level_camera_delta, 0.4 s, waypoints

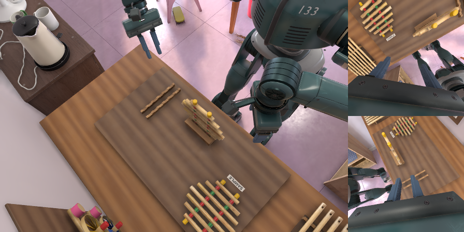R -129 606 503, 24 82 -52, -90 0 -43, 25. L 153 588 236, 0 100 0, 3 0 100, 80. Base. Camera 1721, -9 91 41, 99 10 0

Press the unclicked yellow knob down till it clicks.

done
